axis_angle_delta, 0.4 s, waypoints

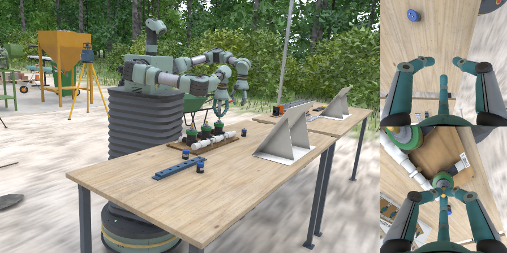R 446 75 142, 0 0 -100, -19 98 0, 6, tips 0 -11 146, 9 5 146, -10 6 146. L 499 333 183, 0 0 -100, -96 -28 0, 42, tips 0 29 147, 25 -15 146, -25 -15 147. Base. Camera 922 -1572 484, -36 90 -24, 92 38 6

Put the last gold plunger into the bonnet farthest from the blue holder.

right position: 0.0 0.0 -1.4; rotation: 0.63 -0.67 0.40 0.1; gripper: 0.0; thumb: 0.0 1.1 -0.6; index: -1.4 -0.8 -0.9; middle: 1.4 -1.0 -0.9
left position: 0.0 0.0 0.0; rotation: 0.99 -0.05 -0.10 0.1; gripper: 4.2; index: 0.0 0.0 0.0; middle: 0.0 0.0 0.0
base: 0.0 0.0 0.0
